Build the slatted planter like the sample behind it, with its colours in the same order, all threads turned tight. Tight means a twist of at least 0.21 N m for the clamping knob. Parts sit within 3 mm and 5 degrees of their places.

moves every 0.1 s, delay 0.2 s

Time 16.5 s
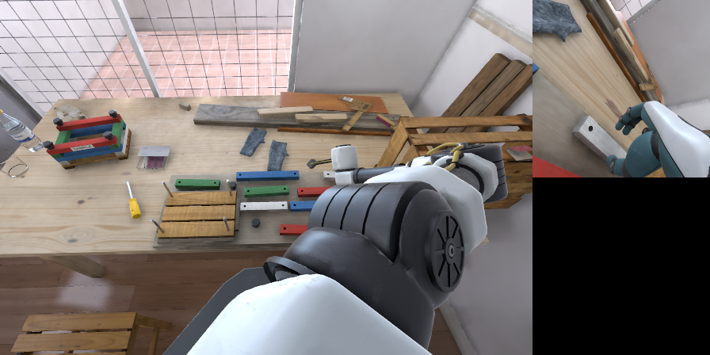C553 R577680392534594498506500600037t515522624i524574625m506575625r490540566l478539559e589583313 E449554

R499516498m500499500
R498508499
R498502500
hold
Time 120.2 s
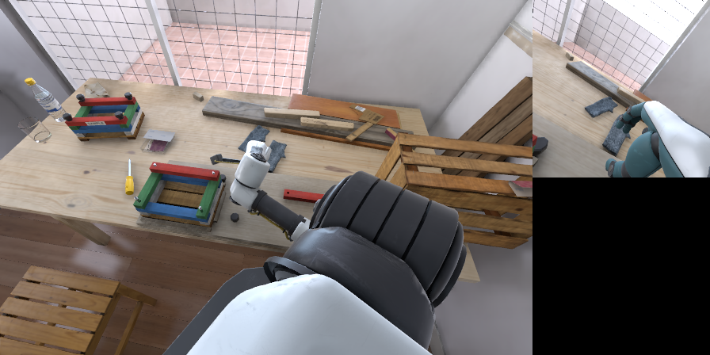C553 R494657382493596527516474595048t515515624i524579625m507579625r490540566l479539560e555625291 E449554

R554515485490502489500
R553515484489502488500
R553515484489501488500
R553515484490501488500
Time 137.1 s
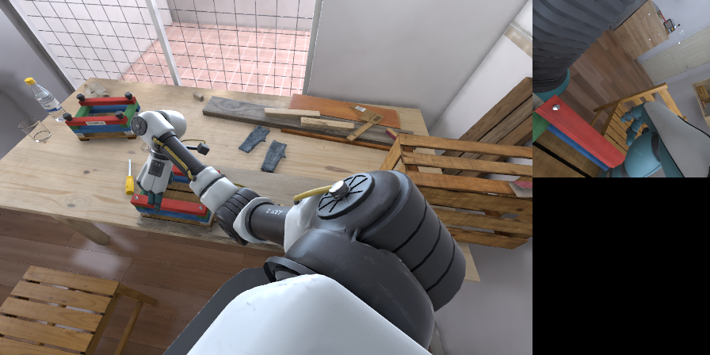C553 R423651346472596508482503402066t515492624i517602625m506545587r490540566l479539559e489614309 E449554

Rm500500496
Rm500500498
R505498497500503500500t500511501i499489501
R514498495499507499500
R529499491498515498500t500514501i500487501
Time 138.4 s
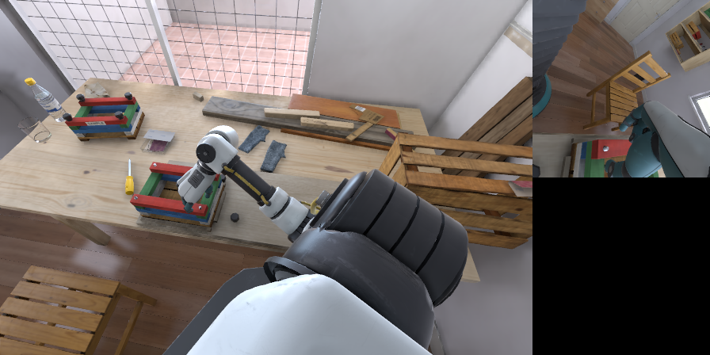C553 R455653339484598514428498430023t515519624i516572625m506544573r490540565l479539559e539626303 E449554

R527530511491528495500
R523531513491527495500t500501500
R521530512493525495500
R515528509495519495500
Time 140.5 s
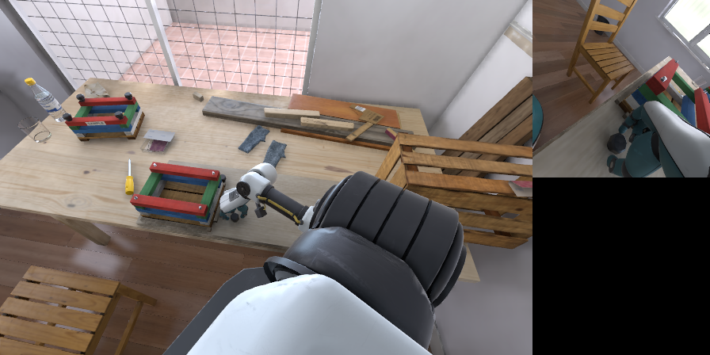C553 R473687346500600500401500485023t515520624i515574625m506543574r490540566l478539559e550626296 E449554

hold
hold
R499499500
hold
R499499500
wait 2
Rt500509500i500491500
Rt501509499i501491499m500500499r500500499
Rt500503500i500497500m500501500
Rt500502500i500497500
Rt501517496i502482495m500500498r500500498l501501499
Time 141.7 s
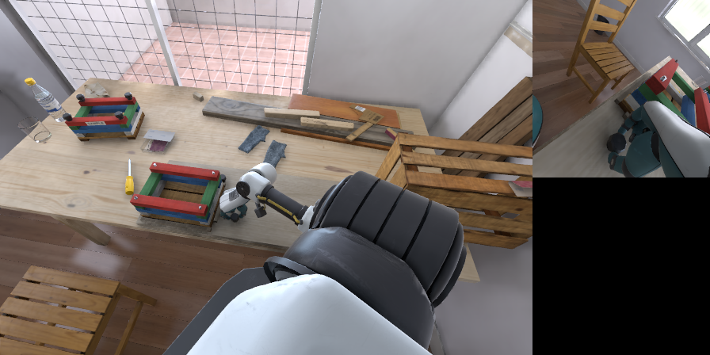C553 R473687346500600500401500485015t515526624i516568625m506543574r490540566l478539559e550626296 E449554

Rt503531489i505469488m500500497r500500497l501501497
Rt504535485i506466484m500500497r500500497
Rt503532487i506470487m500500497r500500497l501500498
R500494500t503530489m500500497r500500497l500500498
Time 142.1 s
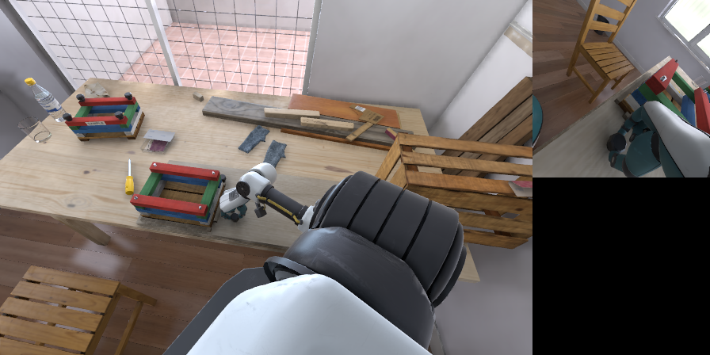C553 R473687346500600500401500485012t515527624i515566625m506544572r490540563l479540557e550626296 E449554

R500485499t502527490i505472489m500500497l500500498
R497472502500497500500t502524492i504476491m500500497r500500497l500500498
R494462507500494500500t501520493i503479493m500500497l500501498
R489455516500489500500t502518495i502481494m500500497r500501497l500501498
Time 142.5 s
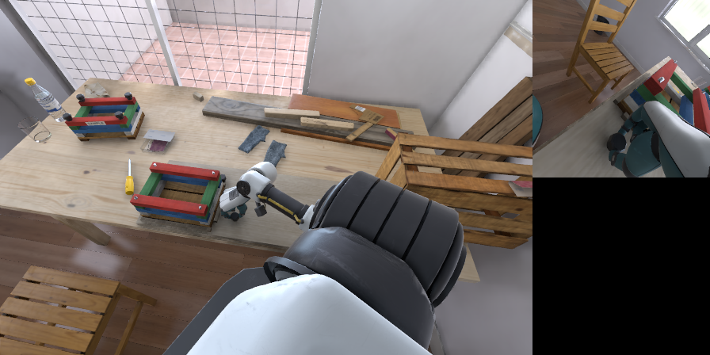C553 R473684346500600500401500484012t515528624i517566625m506544568r490540560l479540555e552625297 E449554

R486452522500485500500t502516495i503483495m500500497l500501498
R483451526500482500500t501516496i502484496m500500497l500501498
R482452528500481500500m500501498r500501499
R480456530500479499500t502517495i503482494
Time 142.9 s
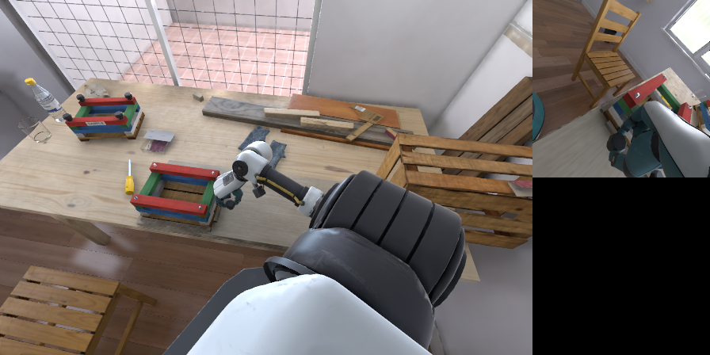C553 R469667353500600501405500469013t515527624i516566625m507544564r490541557l478541552e547620311 E449554

R478461534500476499500i503483495r499502499
R476470536500475500500t501515496i502485495
R477481535499475500500
R481491529500479500500t501516495i502484495
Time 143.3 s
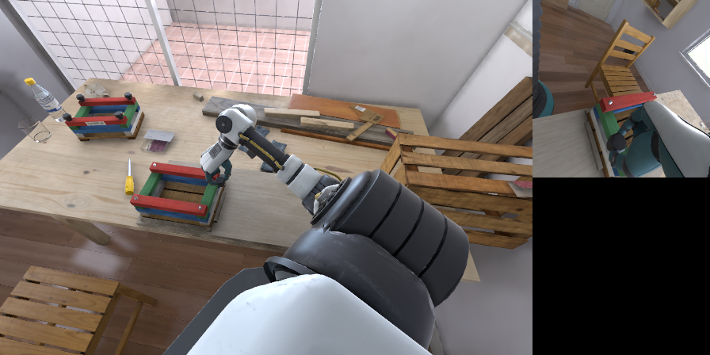C553 R461651365500600501419501442013t515527624i516566625m507545563r490542556l478542551e526614324 E449554

R487498519500485500500t502517495
R494502508501492499500t502518495i503483495
R499501502t502519494i503481494
hold
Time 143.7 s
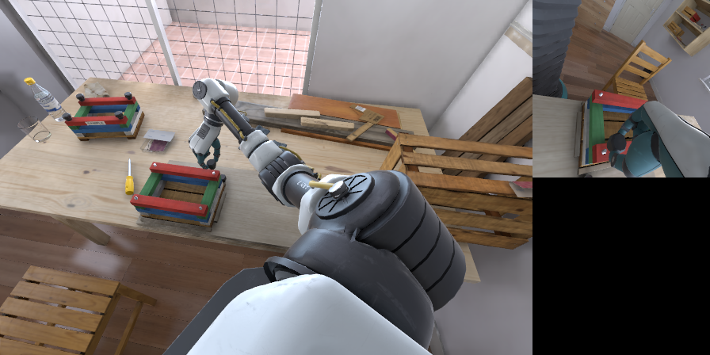C553 R455648376500600499436499423013t515527624i515566625m507545563r490543556l478542551e509606330 E449554

R500498499
hold
hold
hold
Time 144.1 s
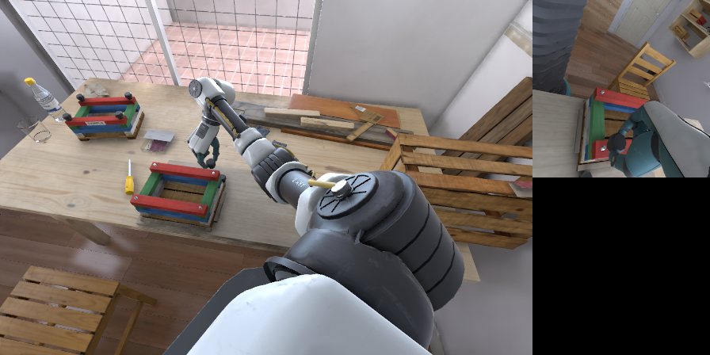C553 R454649376501600500437501422013t515527624i515566625m507545563r490543556l478542551e507606330 E449554

R501498498
R501498497
hold
hold
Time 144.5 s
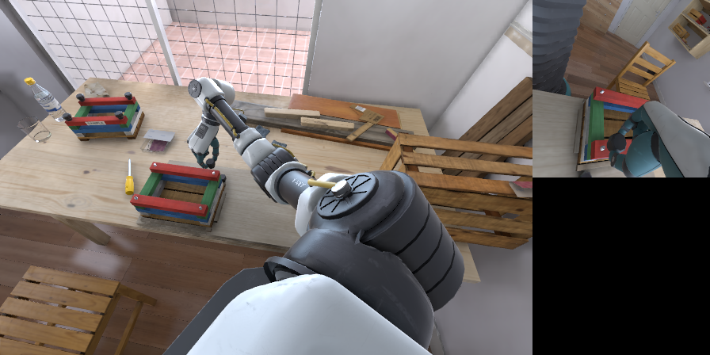C553 R454649376501600500437501422013t515527624i515566625m507545563r490543556l478542551e508606330 E449554

hold
R500506499
R499514498
R499518498
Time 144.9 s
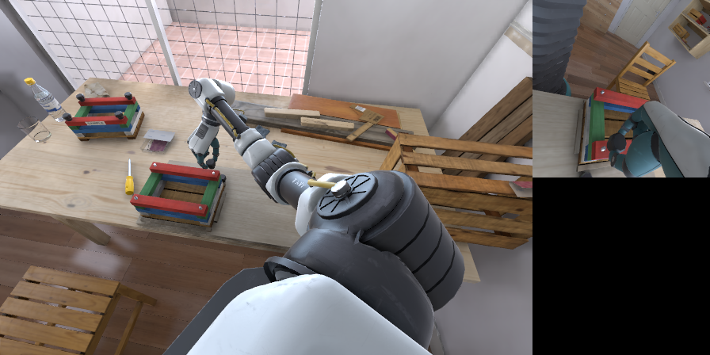C553 R454650376501600501437501422013t515527624i515566625m507545563r490543556l478542551e507606330 E449554

R499517498
R500513499
R500509498500502501500
R501503499500511501500
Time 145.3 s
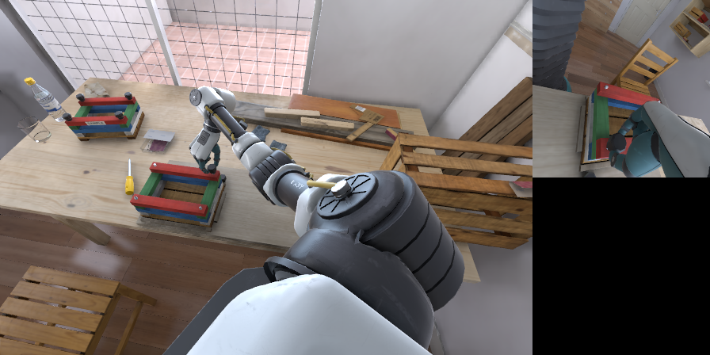C553 R454657376501600500437501422013t515527624i515566625m507545563r490543556l478542551e506606329 E449554

R501500499500524500500
R501500499501540500500t501520494i503481494
R501500499501552500500
R501500499500557501500
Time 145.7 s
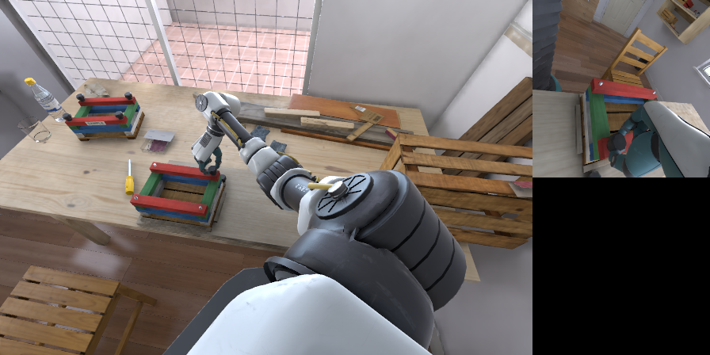C553 R454658376501600500417501444013t515527624i515566625m507545563r490543556l478542551e515612326 E449554

R500500499500558501500
R500500499500557501500
R500500498501557500500
R500500498501557500500
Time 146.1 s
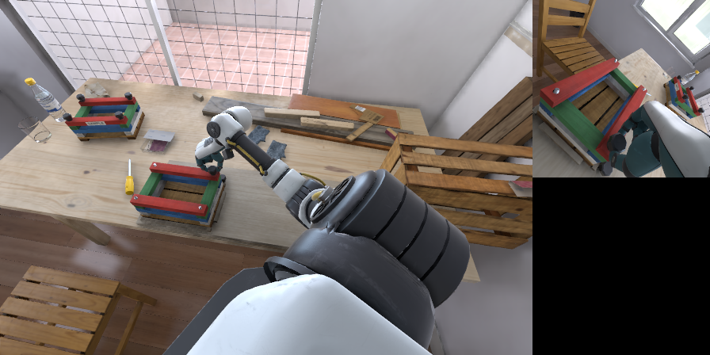C553 R454658376500600500401500517013t515527624i515566625m507545563r490543556l478542551e529621315 E449554

R500499499501558500500
R500499499501559500500
R500500499501559500500
R500500498501559500500
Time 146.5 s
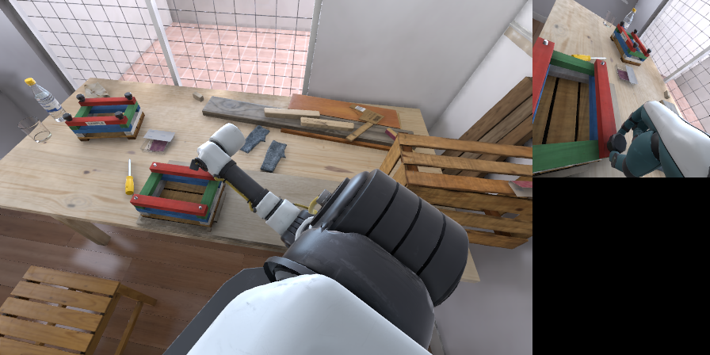C553 R454658377500600500442500581013t514527624i515566625m507545563r490543556l478542551e520628299 E449554

R500499498500560500500
R500499498500561500500
R500500498500561499500
R500500498501560499500
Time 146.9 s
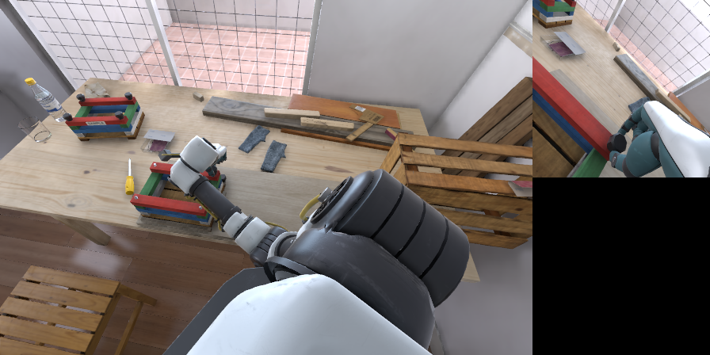C553 R455658376499600500517501598013t514527624i515566625m507545563r490543556l478542551e503627293 E449554

R500499498500560499500
R500499498500560500500
R499499498500559500500
R500499498500544499500t504519495i503481494
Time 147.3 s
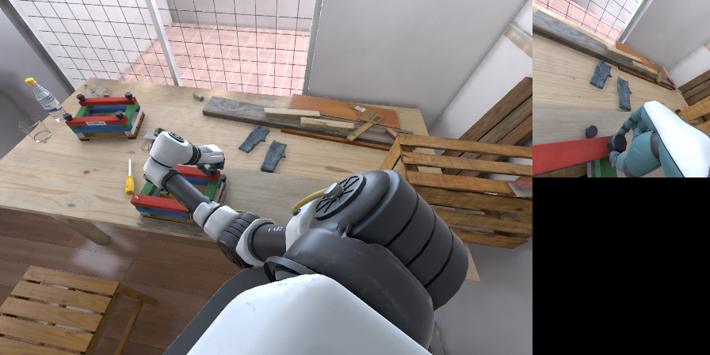C553 R455658376499600500583500555013t514527624i515566625m507545563r490543556l478542551e487617301 E449554

R500499498500523499500
hold
hold
hold
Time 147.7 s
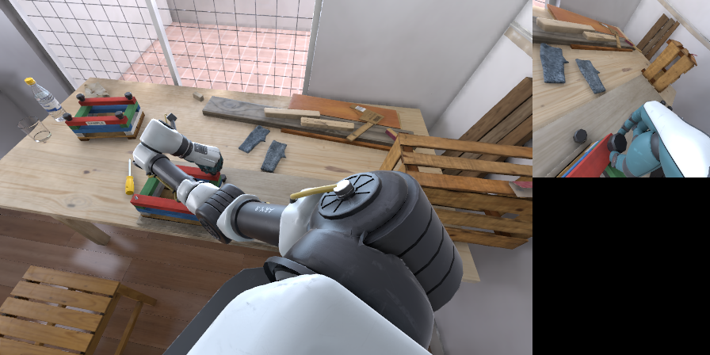C553 R455658376501600501598499519013t514527624i515566625m507545563r490543556l478542551e480609308 E449554

R500499499500498500500t502512497i502488497
R500499499500495500500t500503499i500497499
R500499499500491500500t500499500i500502500
R500499499500485500500t500496500i500503500
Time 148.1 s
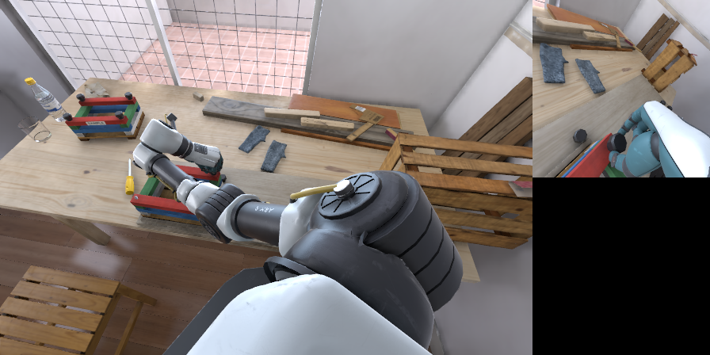C553 R455658376501600501598499522014t515527624i515567625m507545563r490543556l478542551e480609308 E449554

R500499499500469500500t499493500i500506500m500500501r500500501l500500501
R501499498500454500500t500492500i500507500m500499505r500500503l500499504
R501498498500445500500t500495500m500500506r500499503l500499503
R501497498500444500500t501498500m500500506r500498506l501498505
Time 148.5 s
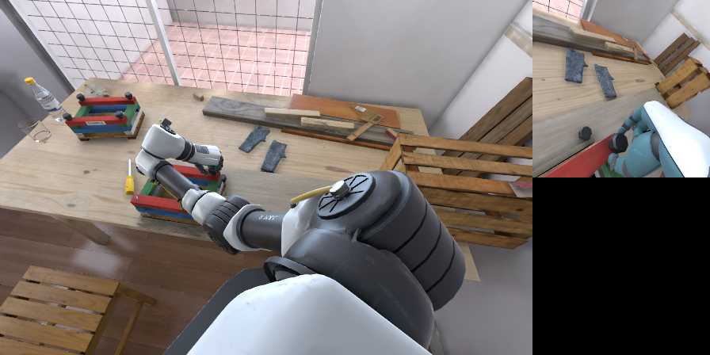C553 R455659376500600500582500557024t514520624i515573625m507545564r490542557l478541552e487617300 E449554

R501497499500443500500i501500500m500500506r500499504l500500503
R500498499500443500500m500499505r500500504l500500503
R500498499501443500500r500500502
R500498499501442500500r500500502l501500501
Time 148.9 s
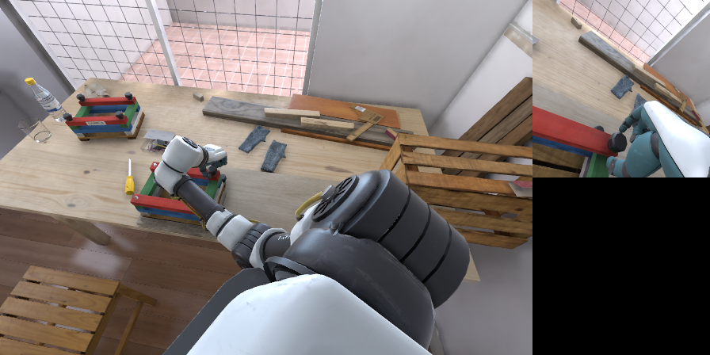C553 R455658376500600499520501598026t515518624i515575625m507544573r490541563l478540557e502627293 E449554

R500498499500442500500l501500501
R500498499500443500500r500500502
R500498499500443500500r500499501l500499501
R500499499499443500500m500500501
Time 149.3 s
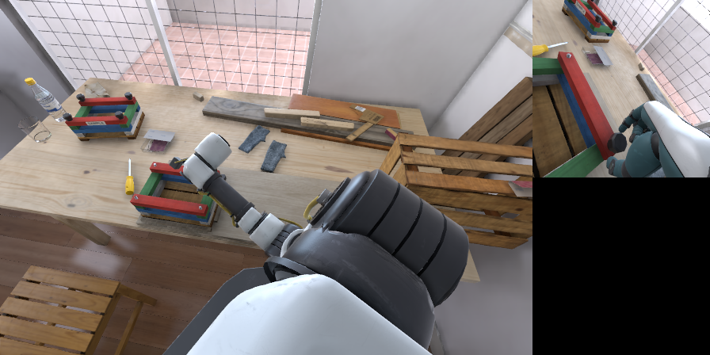C553 R455658376501600501444500583026t515518624i516575625m507544574r490541565l478540558e520629298 E449554

R499499499499442500500
R499499499499443500500l501500501
R500498500499443500500
R500498500499443499500
